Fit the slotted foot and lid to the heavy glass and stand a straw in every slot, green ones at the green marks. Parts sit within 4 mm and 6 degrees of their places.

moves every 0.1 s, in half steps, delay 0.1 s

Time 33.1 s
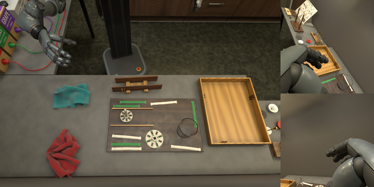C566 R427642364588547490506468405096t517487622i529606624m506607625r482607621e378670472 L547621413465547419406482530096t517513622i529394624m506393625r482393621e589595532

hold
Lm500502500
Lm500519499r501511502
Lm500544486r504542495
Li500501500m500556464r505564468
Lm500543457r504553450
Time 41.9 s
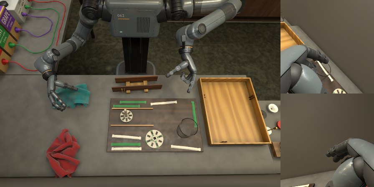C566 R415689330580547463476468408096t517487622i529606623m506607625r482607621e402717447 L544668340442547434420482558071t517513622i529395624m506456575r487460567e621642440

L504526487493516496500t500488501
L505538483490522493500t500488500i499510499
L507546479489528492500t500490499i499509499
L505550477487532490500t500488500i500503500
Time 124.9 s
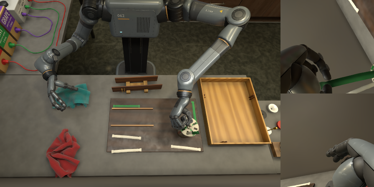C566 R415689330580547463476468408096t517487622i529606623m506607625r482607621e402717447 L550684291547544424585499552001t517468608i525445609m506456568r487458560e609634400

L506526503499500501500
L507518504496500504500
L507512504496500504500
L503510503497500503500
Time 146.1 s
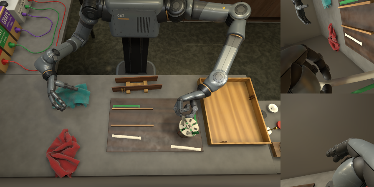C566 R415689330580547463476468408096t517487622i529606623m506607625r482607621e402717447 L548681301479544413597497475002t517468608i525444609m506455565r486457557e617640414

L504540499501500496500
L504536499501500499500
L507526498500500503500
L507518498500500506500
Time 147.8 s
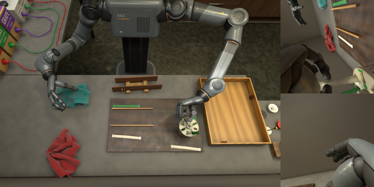C566 R415689330580547463476468408096t517487622i529606623m506607625r482607621e402717447 L550692301478544413597500475003t517468608i525444609m506455565r486457557e617646413

Lt500503500m500500505r500501505
Lt500501500m500500506r500501505
Lm500500505r500501505
Lm500501504r500501504
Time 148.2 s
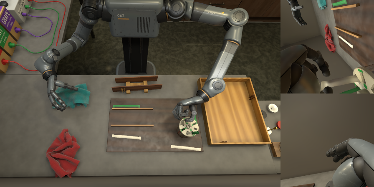C566 R415689330580547463476468408096t517487622i529606623m506607625r482607621e402717447 L550692301478544413597500475010t517472608i525436609m506455570r487458562e617646413

Lm500501503r500501504
hold
Lm500500501
hold
L500498500
L497494500
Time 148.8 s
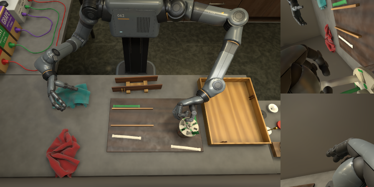C566 R415689330580547463476468408096t517487622i529606623m506607625r482607621e402717447 L550692301478544413597500475009t517472608i526436610m506456575r487460567e617646413

L494488503
L492484503
L490478504
L489474503501498501500
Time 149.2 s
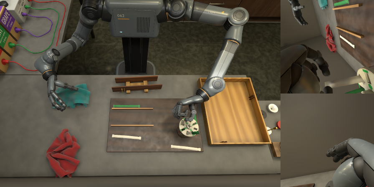C566 R415689330580547463476468408096t517487622i529606623m506607625r482607621e402717447 L549690301478544413597500475009t517472608i526436610m506456575r487460567e617645413

L493470499503496503500
L497470494507492507500
L505472489513486510500
L515476481517482514500
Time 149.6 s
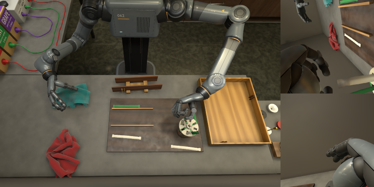C566 R415689330580546463476468408096t517487622i529606623m506607625r482607621e402717447 L547684301480546414598503478009t517472608i526436610m506456575r487460567e617643414

L522480477519478518500
L525484477520476519500
L525486477522476518500
L526488476522478518500
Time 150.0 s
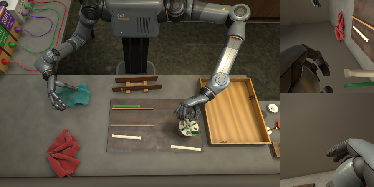C566 R415689330580547463476468408096t517487622i529606623m506607625r482607621e402717447 L551680297486556418598516495009t517472608i526436610m506456575r487460567e616640413

L528492477523478519500
L529494478523478519500
L529496478523476519500
L529498478524476518500
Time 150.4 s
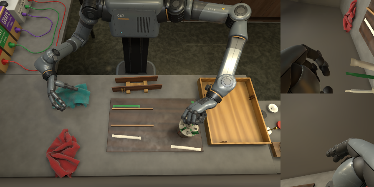C566 R415689330580547463476468408096t517487622i529606623m506607625r482607621e402717447 L558679292491568427595529515009t517472608i526436610m506456575r487460567e615638410

L529502478524478518500
L531504480523478519500
L529508481524478521500
L531510483524478518500
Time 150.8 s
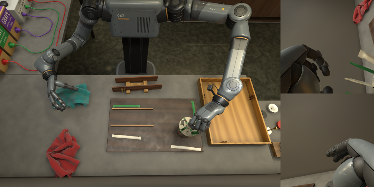C566 R415689330580547463476468408096t517487622i529606623m506607625r482607621e402717447 L564679288492579439586537536009t517472608i526436610m506456575r487460567e613636407

L531512483524478518500
L529514484524478518500
L529518484524478518500
L529522484524478518500
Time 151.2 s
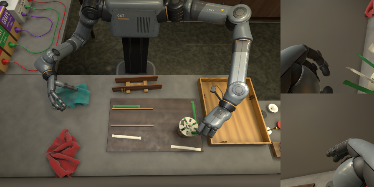C566 R415689330580547463476468408096t517487622i529606623m506607625r482607621e402717447 L570682284489588453573540556009t517472608i526436610m506456575r487460567e611635404

L528526485524478518500
L528528485524478518500
L527530487523478517500
L525534488523478517500
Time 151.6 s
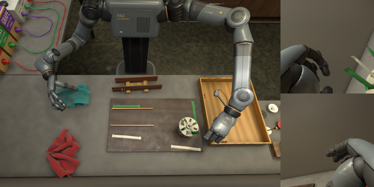C566 R415689330580547463476468408096t517487622i529606623m506607625r482607621e402717447 L576688281483593468557536574009t517472608i526436610m506456575r487460567e608634399

L524538490524476518500
L522540491524476518500
L520542491524478515500
L518544490524476515500e478506471
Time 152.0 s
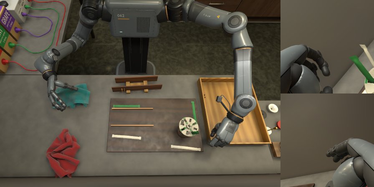C566 R415689330580547463476468408096t517487622i529606623m506607625r482607621e402717447 L581696279475595481539528588009t517472608i526436610m506456575r487460567e605636394

L517548491524476515500
L515550493523476514500
L515554493523474514500
L514556494523474514500e481530473
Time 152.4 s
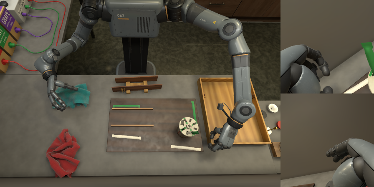C566 R415689330580547463476468408096t517487622i529606623m506607625r482607621e402717447 L585706278466594494520514597009t517472608i526436610m506456575r487460567e601639388

L510554496523476511500e483534478
L507548496521480510500
L504536496516484507500
L503526497509488506500
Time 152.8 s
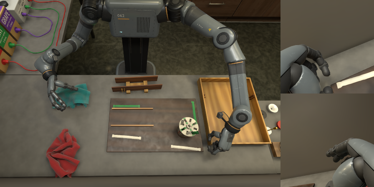C566 R415689330580547463476468408096t517487622i529606623m506607625r482607621e402717447 L587718277458591503502498600009t517472608i526436610m506456575r487460567e597646382

L501516501506492503500
hold
hold
hold
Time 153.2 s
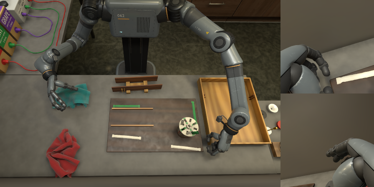C566 R415689330580547463476468408096t517487622i529606623m506607625r482607621e402717447 L587721277455589505496492600009t517472608i526436610m506456575r487460567e595648381

L496502499
L490508496
L480516492
L472520489
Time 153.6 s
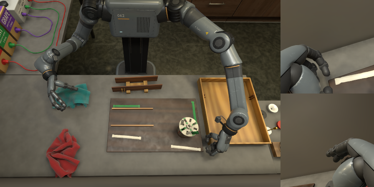C566 R415689330580547463476468408096t517487622i529606623m506607625r482607621e402717447 L586723276455589505496492600009t517472608i526436610m506456575r487460567e595649381

L464526488
L463530486
L470530488
L477526492
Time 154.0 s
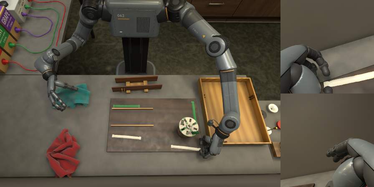C566 R415689330580547463476468408096t517487622i529606623m506607625r482607621e402717447 L578728274455589505496492600009t517472608i526436610m506456575r487460567e591652378

L487524496500502500500
L496518499
L497512500
L500508500
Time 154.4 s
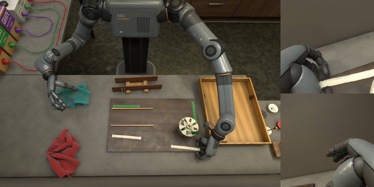C566 R415689330580547463476468408096t517487622i529606623m506607625r482607621e402717447 L576733273455589506497492600009t517472608i526436610m506456575r487460567e589657376

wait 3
L500502500
hold
L500504500t500499500
L500506500
L500506500
hold
Li500500499
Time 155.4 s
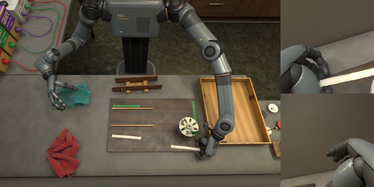C566 R415689330580546463476468408096t517487622i529606623m506607625r482607621e402717447 L576734273455589506497492600009t518471607i526436609m506456575r487460567e588658376

L500506500
Lt499499500
hold
Lt499498500i500502500
L500502500t499496500i499504500
L500498500
Li500504500
Lt500498500i500504500
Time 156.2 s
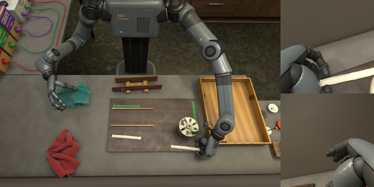C566 R415689330580546463476468408096t517487622i529606623m506607625r482607621e402717447 L576734273455589506497492600004t517469607i525439609m506456575r487460567e588657376

Li499504500
Lt500498500i499505500
Lt500497500i500505500
Lt500500499i500501500
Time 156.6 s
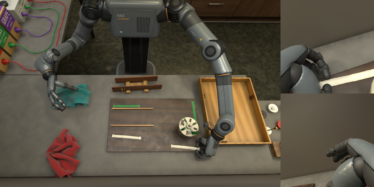C566 R415689330580547463476468408096t517487622i529606623m506607625r482607621e402717447 L576733273455589506497492600001t517467608i525444609m506456575r487460567e588657376

Lt501497498i500502497m500500498r500500498
Li500502497m500500497r500500497
Lt501495499i500504498
Lt501496499m500500497r500500497
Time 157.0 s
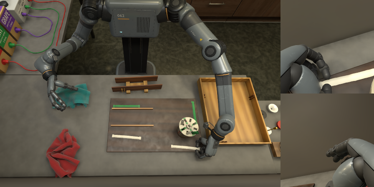C566 R415689330580547463476468408096t517487622i529606623m506607625r482607621e402717447 L576734273455589506497492600001t517467607i525443608m506456572r487460565e588657376

L500498500m500500497r500500497
L499496499m500500497
L499492499i500503498m500500497r500500497
L501482499497500500500t501497499r500499498
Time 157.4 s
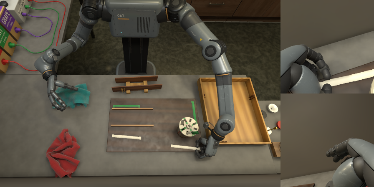C566 R415689330580547463476468408096t517487622i529606623m506607625r482607621e402717447 L576733273455589506497492600001t517467608i525444609m506456569r487460561e589657376

L501472499496500499500m500500499r500499499
L501452496491504497500t500497499r500499501
L498434493486506497500i500503499m500500501
L500416489477508495500
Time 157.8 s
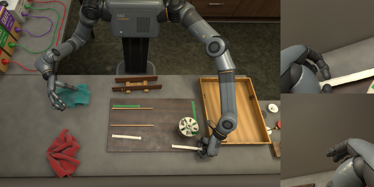C566 R415689330580547463476468408096t517487622i529606623m506607625r482607621e402717447 L576725272457590502499497600001t517467608i525444609m506456568r487459560e591652377

L498404487473512493500
L501394487472514492500
L503394489472514492500
L504394490472516492500
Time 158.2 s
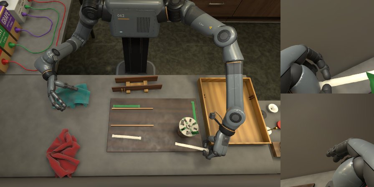C566 R415689330580546463476468408096t517487622i529606623m506607625r482607621e402717447 L576704269461591487508517598001t517467608i525444609m506456568r487458561e597643383

L507394493470518491500
L510394498470518491500
L513396504472520492500
L516400510473522491500
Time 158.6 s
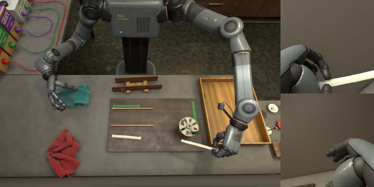C566 R415689330580546463476468408096t517487622i529606624m506607625r482607621e402717447 L578681267465589472522537590001t517467608i525444609m506456568r487458561e601638388

L519406512473524491500
L520416519476526491500
L522430527477526489500
L523444531477528486500
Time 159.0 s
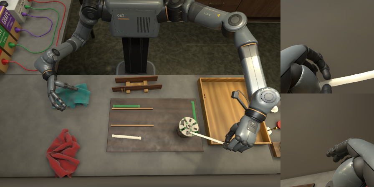C566 R415689330580546463476468408096t517487622i529606623m506607625r482607621e402717447 L582662270465585461540551576001t517467608i525444609m506456568r487458561e604635393

L519460535479528485500i500503498
L516474538480526483500t501496499i500504498r500500499
L511488538480526483500m500500499
L506500534479526485500t501497499i500503498
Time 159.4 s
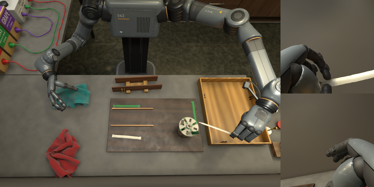C566 R415689330580546463476468408096t517487622i529606623m506607625r482607621e402717447 L586654278467582454560556557001t517467608i525444609m506456568r487458561e607634397

L503510531477524483500
L498514528476524485500
L495518528474522483500m500500501r500500501
L491522524474522483500
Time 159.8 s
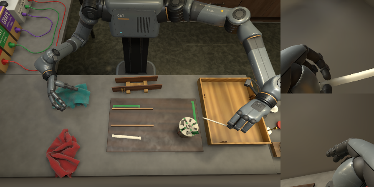C566 R415689330580547463476468408096t517487622i529606623m506607625r482607621e402717447 L586656284467577445575556535001t517467608i525444609m506456568r487458560e610636402

L489522520473520485500
L488522516471520486500
L486524514470520485500
L483524512470518485500
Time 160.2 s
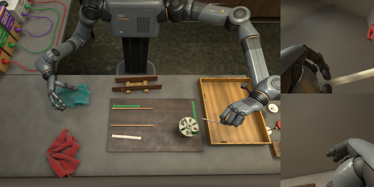C566 R415689330580547463476468408096t517487622i529606623m506607625r482607621e402717447 L584660288467568435585552511001t517467608i525444609m506456569r487458561e613638405

L482524510470518488500e503504506
L480522509470518488500e501504501
L480522506469518486500e501510501
L482522505473516488500e501516499
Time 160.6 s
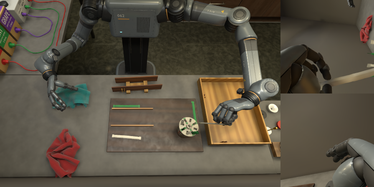C566 R415689330580546463476468408096t517487622i529606623m506607625r482607621e402717447 L580665289464555425589543489001t517467608i525444609m506456569r487458561e614640407

L483518503477514492500
L487512502483510495500
L493508502489504495500
L496502501494502497500
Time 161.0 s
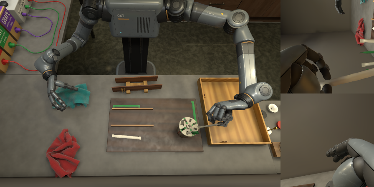C566 R415689330580547463476468408096t517487622i529606623m506607625r482607621e402717447 L576668290460545420590535475001t517467608i525444609m506456569r487458561e614643406

hold
hold
hold
L499506504499498501500
L496512507497496503500
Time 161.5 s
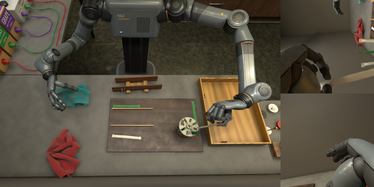C566 R415689330580547463476468408096t517487622i529606623m506607625r482607621e402717447 L576668290460544420590534474001t517467608i525444609m506456569r487458561e614643406

L494516509499494504500
L496516507499496504500
L499516501499498501500
L501512496
